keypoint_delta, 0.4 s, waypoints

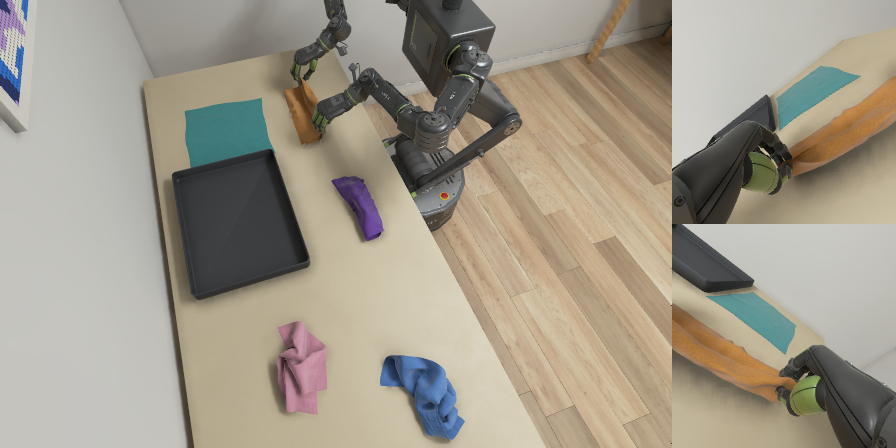R -119 1002 1235, -23 96 -13, -92 -26 -31, 0, tips 15 46 122, 21 58 125, 4 58 124, -12 54 122, -27 56 109. L -40 1001 1009, -27 96 -4, 92 27 29, 1, tips 16 -43 122, 20 -60 125, 4 -59 124, -13 -56 122, -27 -58 109. Base. Camera 1835, 0 85 52, 100 0 0

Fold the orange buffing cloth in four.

R528519509485497497486494497t501511496i499489496m500498499r500501500l500500500 L527521510482495493490495496t501489495i500509497m500502499r500500500l500500500 B500500500
